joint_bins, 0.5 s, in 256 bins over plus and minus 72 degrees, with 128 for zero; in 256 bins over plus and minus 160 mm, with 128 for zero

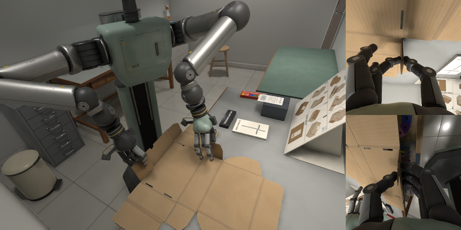R joints 99 68 -114 136 -54 -18 -57, 438 -212 834, 32 26 -91, -81 -42 -40, 4, tips 0 -20 143, 23 2 145, 0 2 146, -23 1 145. L joints 109 8 -119 105 -71 -6 122, 533 62 844, 31 17 -94, -46 89 1, 0, tips 0 5 143, 23 -64 148, 0 -10 142, -23 -67 147. Torso joints 657. Base. Camera 938 -312 1388, -72 38 -58, 51 85 -9

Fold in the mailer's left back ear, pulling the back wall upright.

128 128 128 128 128 128 128 83 128 94 136 128 151 138 128 149 137 128 151 138 128 128 128 128 128 128 128 0 128 128 128 128 128 128 128 128 128 128 128 128 128 128 128 128
